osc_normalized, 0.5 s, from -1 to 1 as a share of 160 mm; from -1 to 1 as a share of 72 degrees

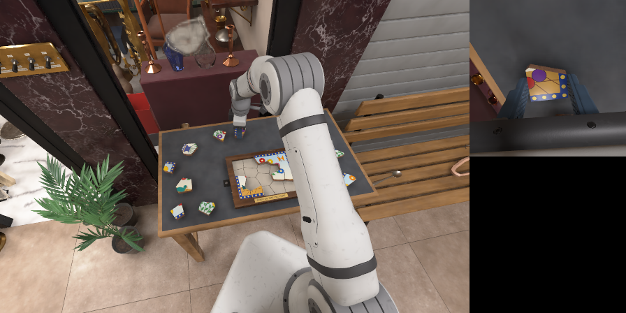R 538 430 22, 1 1 -100, -93 -36 -1, 48. Base. Head 26 57. Camera -13 181 739, 49 24 -84, 44 -90 0

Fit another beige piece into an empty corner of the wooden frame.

[-0.008, -0.018, 0.176, 0.000, 0.000, 0.007, 0.22, 0.000, 0.000, 0.000, 0.000, 0.000]
